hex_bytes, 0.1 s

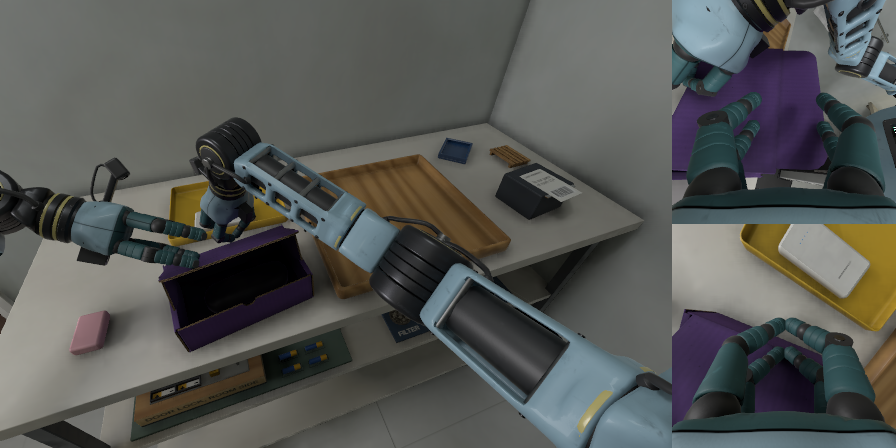R -213 426 449, -29 93 23, 62 0 79, 0, tips 19 -5 131, 19 8 130, -19 7 130, -19 -6 130. L -211 333 317, 88 45 12, 40 -61 -68, 57, tips 18 42 134, 19 -32 134, -19 -38 136, -19 48 134. Base. Head -16 42. Camera 520, 0 68 74, 100 0 0

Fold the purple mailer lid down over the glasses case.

802802804800800800FEC80080080080080080080080080080080080080080080080080080025B8008008008008008008007D97E980080F7F4800800800800800
